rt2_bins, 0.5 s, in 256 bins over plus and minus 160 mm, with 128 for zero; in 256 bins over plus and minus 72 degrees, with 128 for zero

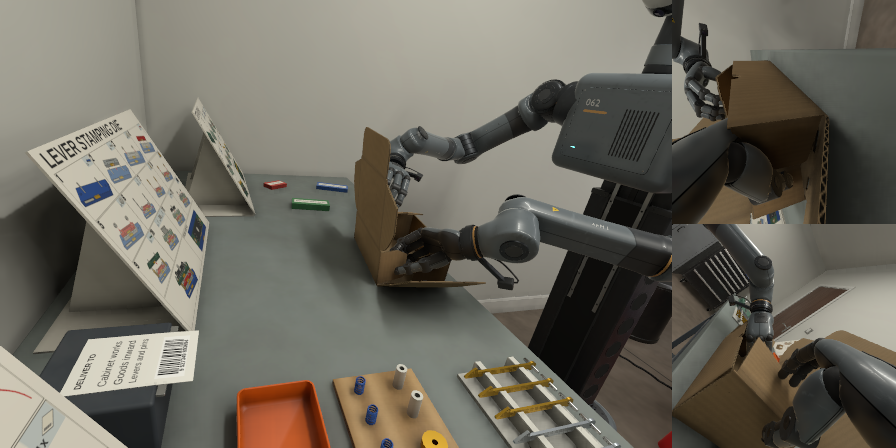R 608 -142 94, 46 40 -79, 20 82 53, 57, tips 16 10 124, 27 83 125, 6 83 124, -16 84 121. L 668 50 31, 79 -15 -59, 19 98 0, 0, tips 14 -42 122, 24 -57 125, 6 -54 125, -13 -52 121. Base. Camera 1037 575 369, -35 -86 -38, -94 33 11

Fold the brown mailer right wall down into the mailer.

0 139 138 100 86 129 126 101 128 128 128 128 128 128 128 128 128 128 128 128 128 128 128 128 128 128 255 128 128 128 128 128 128 128 128 128 128 128 128 128 128 128
